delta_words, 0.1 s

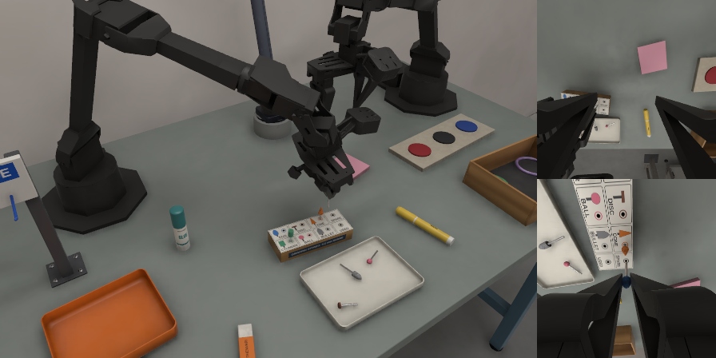R 112 504 594, 28 95 13, -40 -1 92, 9. L 138 396 711, 0 100 -2, 88 1 47, 66. Camera 596, 0 62 78, 100 1 0

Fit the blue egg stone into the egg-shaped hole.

R left 27 up 19 near 13 tipnear 1 close 9 L tipaway 0
